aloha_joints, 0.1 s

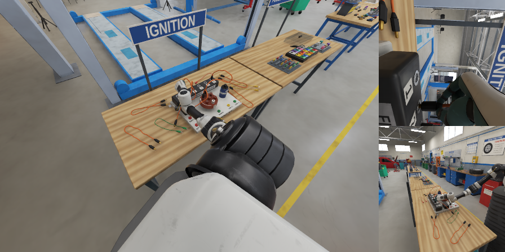R joints 18 32 48 -59 -21 41, 529 -642 130, 13 -83 -54, 97 0 25, 0, tips 11 40 123, 16 58 125, 7 44 65, -10 40 58, -21 40 52. Torso joints 445. Base. Head -52 55. Camera 35 -62 736, 35 -45 -82, -79 -61 0
[0.321, 0.564, 0.834, -1.030, -0.366, 0.708, 0.00, 0.011, 0.040, 0.123, 0.016, 0.058, 0.125, 0.007, 0.044, 0.065, -0.010, 0.040, 0.058, -0.021, 0.040, 0.052, 0.445, 0.000, 0.000, 0.000, -0.913, 0.961]

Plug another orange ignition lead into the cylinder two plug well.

[0.328, 0.561, 0.787, -1.109, -0.346, 0.792, 0.00, 0.019, 0.069, 0.109, 0.022, 0.028, 0.109, 0.007, 0.045, 0.063, -0.010, 0.041, 0.058, -0.021, 0.040, 0.051, 0.444, 0.000, 0.000, 0.000, -0.912, 0.961]
